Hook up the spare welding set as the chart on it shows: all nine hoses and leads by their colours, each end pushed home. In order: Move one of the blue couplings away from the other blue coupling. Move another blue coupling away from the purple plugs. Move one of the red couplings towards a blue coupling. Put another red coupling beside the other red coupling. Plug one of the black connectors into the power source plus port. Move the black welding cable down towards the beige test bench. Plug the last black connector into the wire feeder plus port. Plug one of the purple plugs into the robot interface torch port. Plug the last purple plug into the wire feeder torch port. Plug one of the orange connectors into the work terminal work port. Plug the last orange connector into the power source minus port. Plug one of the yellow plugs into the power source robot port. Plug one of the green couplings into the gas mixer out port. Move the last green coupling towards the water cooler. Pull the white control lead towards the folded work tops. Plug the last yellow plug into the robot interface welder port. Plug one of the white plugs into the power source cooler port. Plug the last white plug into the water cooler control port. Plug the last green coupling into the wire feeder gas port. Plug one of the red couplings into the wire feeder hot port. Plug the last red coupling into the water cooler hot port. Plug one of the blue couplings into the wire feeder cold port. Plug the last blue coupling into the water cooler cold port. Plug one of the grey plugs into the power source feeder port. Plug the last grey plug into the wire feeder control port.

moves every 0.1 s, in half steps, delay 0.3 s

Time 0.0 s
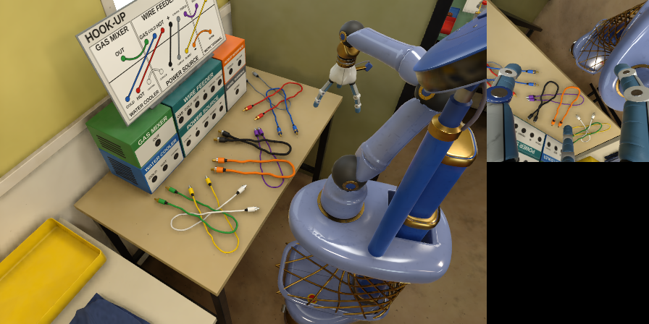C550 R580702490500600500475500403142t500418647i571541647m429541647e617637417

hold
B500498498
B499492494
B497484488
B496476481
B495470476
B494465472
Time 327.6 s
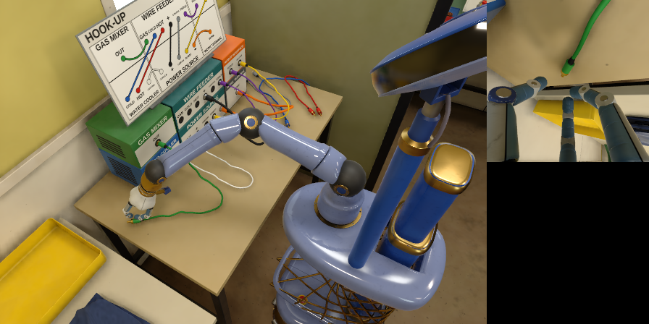C550 R398760412449586494510498400028t500457647i510506646m490506647e502684441

R502526500502496502500
R506552501502494502500
R506558501
R502548500500498500500
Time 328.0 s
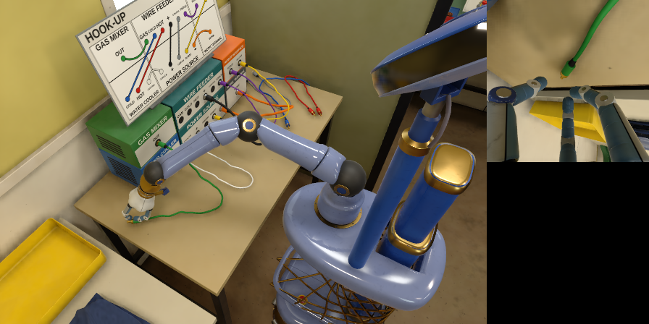C550 R396762411449586493514499401028t500457647i510506646m490506647e502685441

R502528498
R500508500
Ri503500502
Ri506500503
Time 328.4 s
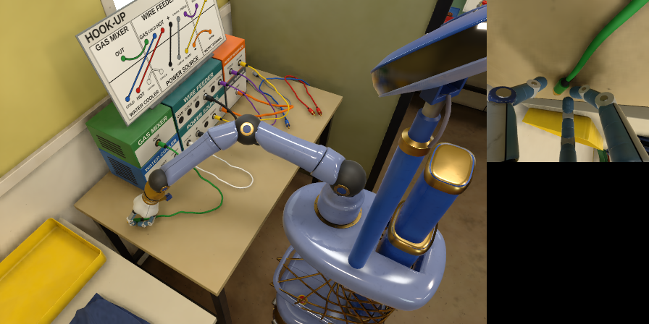C550 R397772411449586492517500401028t500457647i510506646m490506647e500690442

Rt500511500i503499503m505497499
R500502500t500513503i501499501
Rt500516502i497497499
Rt500518500i495495498
Rt500522496i494494497
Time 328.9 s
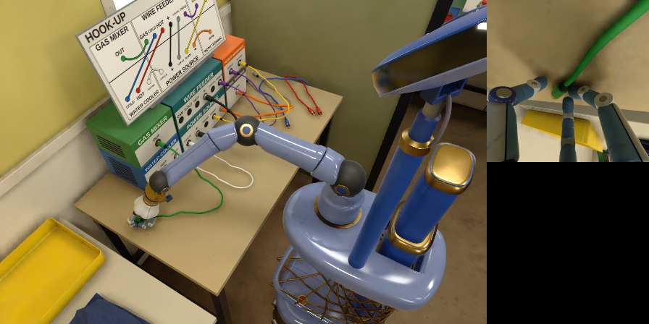C550 R397774411449586491517500401025t500459647i508506646m491506647e500690442

Rt500523494i496497498
Rt500524492i495495497
Rt500526490i495491495m503495497
Rt500527487i494486492m505490494
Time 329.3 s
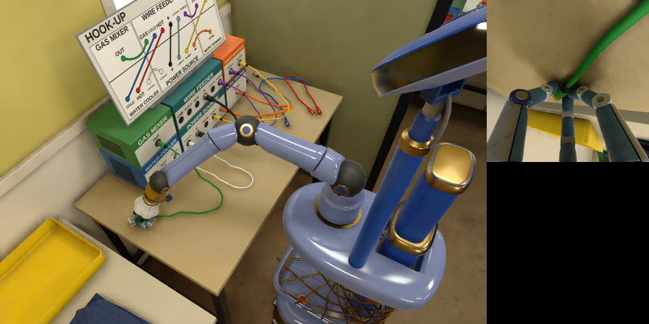C550 R397774412449585492517501401011t500476649i507505647m493504647e500690442

Rt500528485i495480491m507485492
Ri493479490m508480490
Ri490477488m510477488
hold
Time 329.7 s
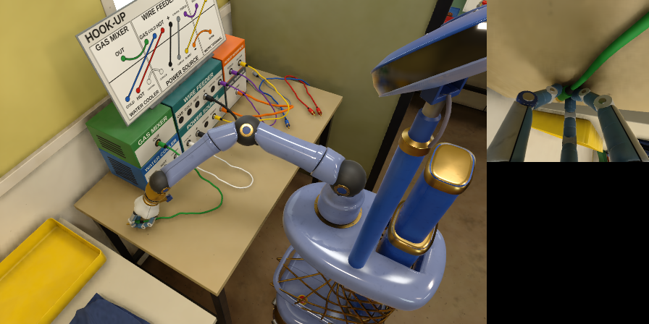C550 R397774412449585492517501401011t500482649i506510647m493509647e500690442

R500498498t500512495i496492497m505493497
R500476498t500524487i482484485m519485485
R500450500t500535478i470477471m531478471
R502436500t500539473i466474464m534475464
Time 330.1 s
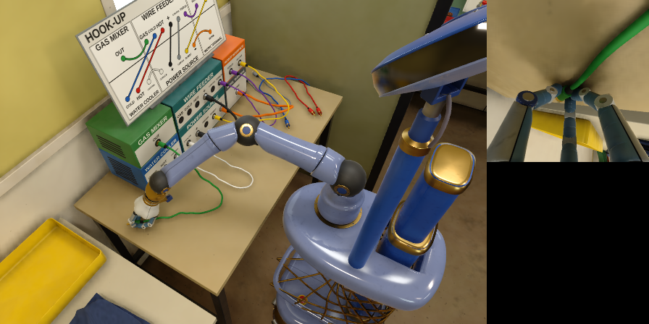C550 R397774411449585492517501401010t500482649i506509646m493508647e500690442

R500440500t500538474i467474465m533475465
R500462500
Rt500537475i468474466
hold
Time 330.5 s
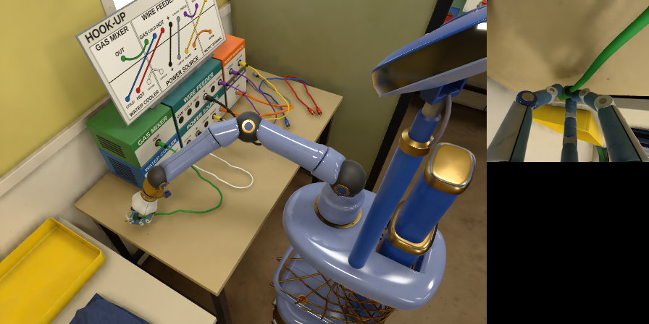C550 R397766411449585492517500401010t500483649i505510646m494509646e502686442

hold
hold
hold
R509476511
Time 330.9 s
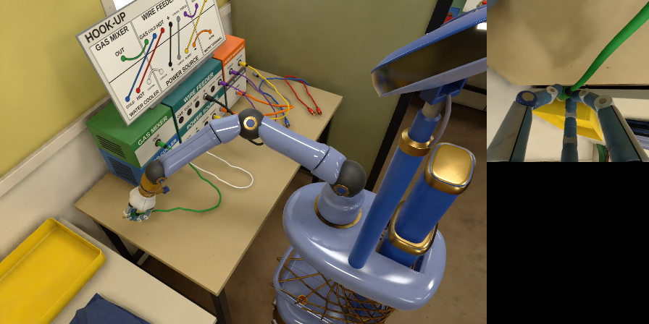C550 R397761411449586492517500401010t500483648i505510646m494509646e503683442

R520448522
R531418533e539454532
R536400540i469473466m532474465e548448537
R540392544e553444534
R542390543e555446528
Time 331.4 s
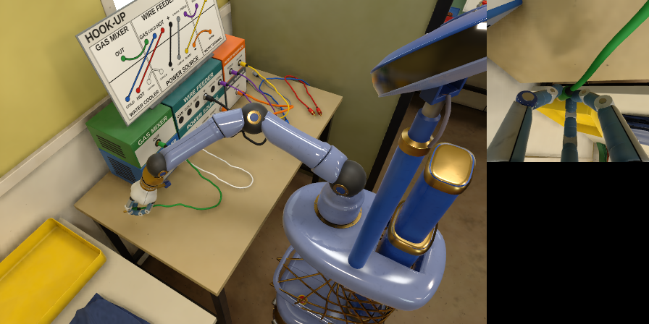C550 R399756414449585492517501401010t500483648i505510646m494509646e505680444

R542390545
R541390547
R543394549500502500500
R549402553500504500500
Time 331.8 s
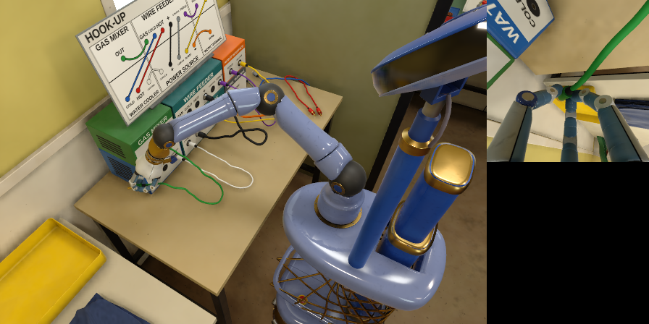C550 R409730424448585492517501401009t500483648i505510646m494509646e517667451

R562430565500514500500
R572464578500524502500e583458519
R576498582498532502500
R576526584498536502500
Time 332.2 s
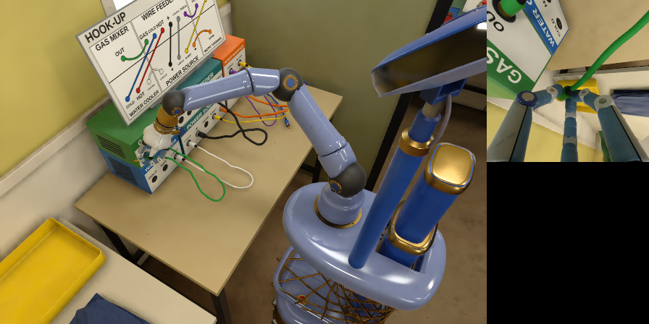C550 R419708435448585494514501401009t500483648i505510646m494509646e530657454

R576538582500536502500m532473465
R578540582502538502500
R576540582502538502500
R574540582500538502500
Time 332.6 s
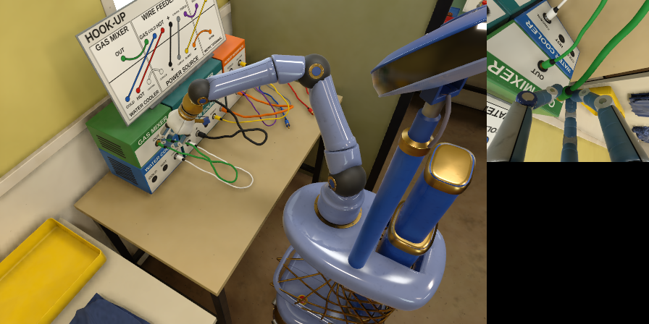C550 R436710453445583506489500401009t500483648i505510646m494509646e548648457

R570540582500536502500
R556540580502534502500e514488483
R511536568502524500500
R468530555
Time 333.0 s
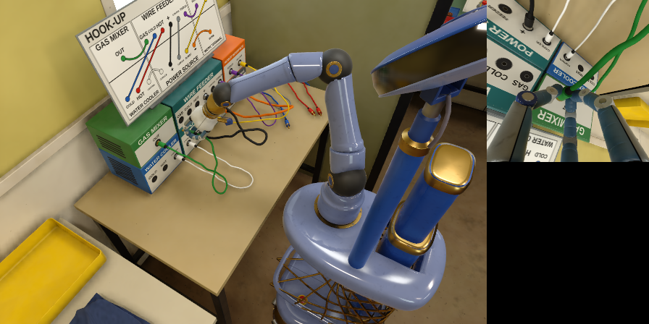C550 R450718469446582520465500406009t500483648i505510646m494509646e560640450

R451522541500504498500
R457510528
R475500511
R490498503i470472466
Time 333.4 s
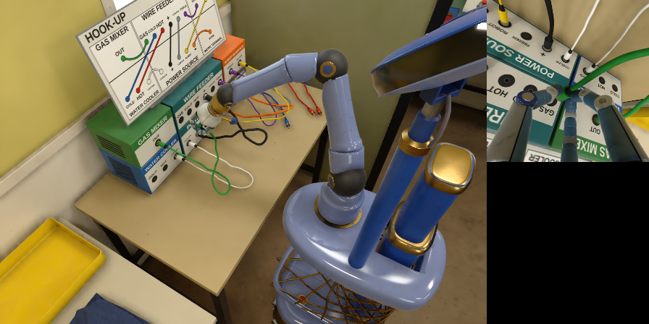C550 R453726486450581529449500414009t500483648i505510646m494509646e558642453

hold
hold
hold
hold
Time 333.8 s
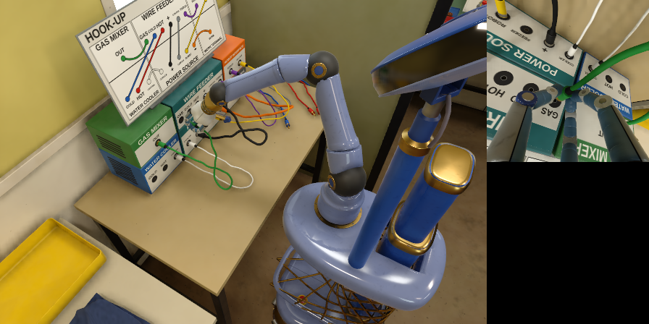C550 R448727489450581530448500415009t500483649i505510646m494509646e553646456

hold
hold
hold
hold
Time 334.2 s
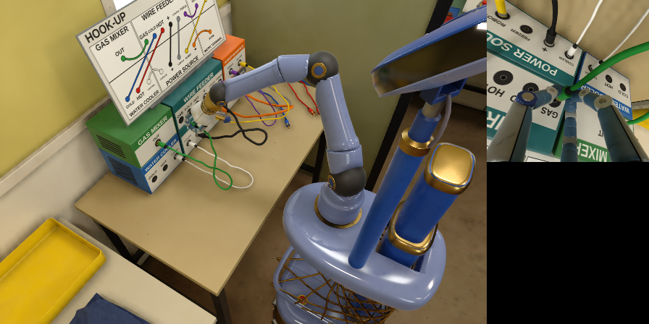C550 R448727489450581530448500414009t500483649i505510646m494509646e553646456

Ri470472467m531472465
hold
hold
hold
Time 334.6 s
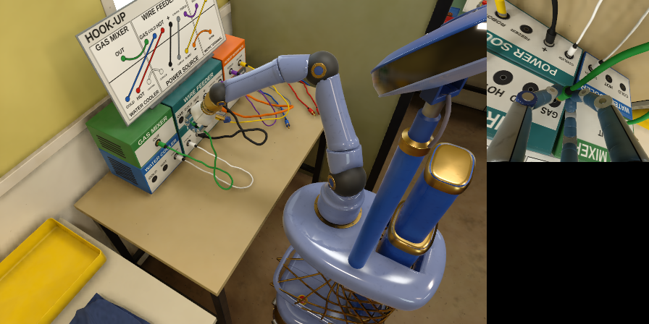C550 R448727489450581530448500414009t500483649i505510646m494509646e553645456

R496498502
R489498505498502498500
R485498509
R483498512
R487498511
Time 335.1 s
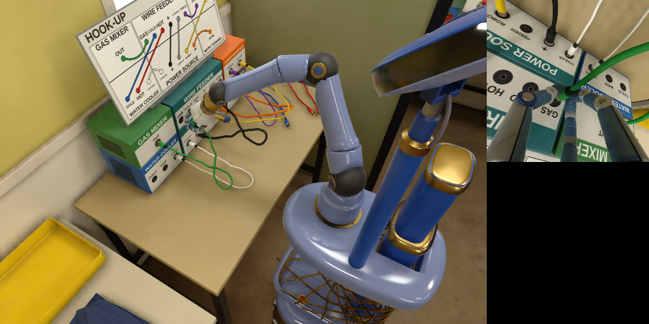C550 R447727489451582530448500415009t500483649i505509646m494509646e553646457

R489500507
R489500507
R489500509
Ri471472468
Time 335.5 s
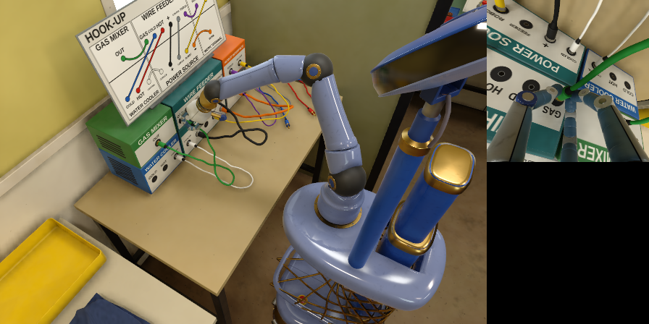C550 R444727491451582530447500415009t500483649i505509646m494509646e550648459

hold
hold
R491500505
R485500507500502500500
R481500508500504500500
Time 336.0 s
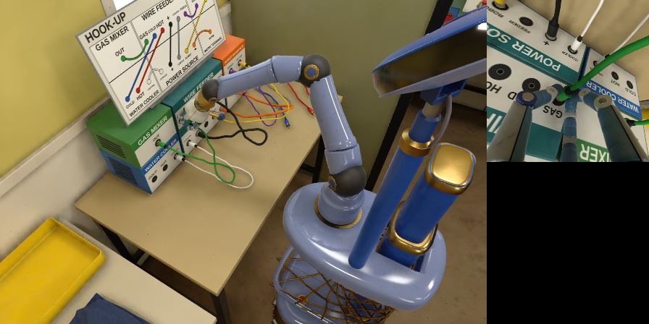C550 R443727492452582530447500415009t500483649i505509646m495509646e549650460

R481498508
R479500512500502502500
R477500512502504502500i467476465m532476465
hold
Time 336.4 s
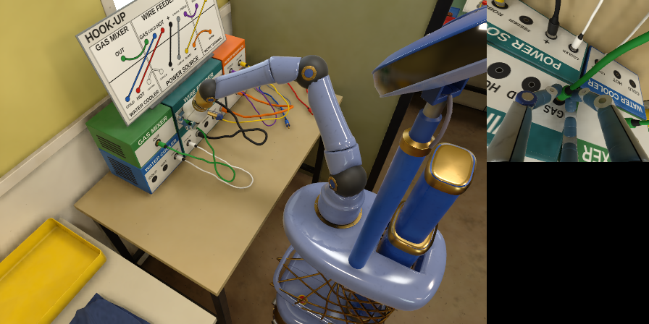C550 R441727493453583531446500416009t500482649i505509646m495508646e547651460

hold
R492500503500496502500
R498500500500494502500
R502500498
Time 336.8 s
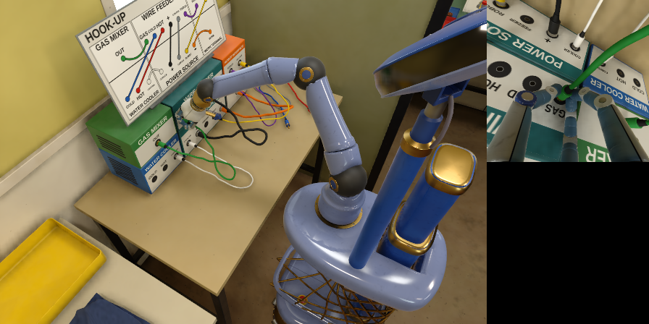C550 R440726493454583532444500417009t500482649i506508646m496509645e545652460

R502500496502496502500
R498500500
R494500501
R492500503
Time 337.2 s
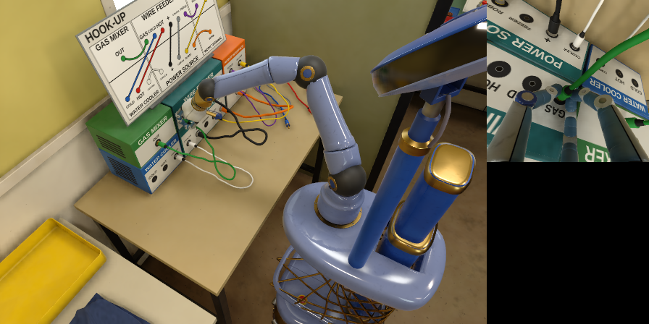C550 R440727493452582531446500416009t500482649i506509646m495509646e546651460

hold
hold
R494500501t500522487i481485484m517484485
Rt500488498i503502500m494497501
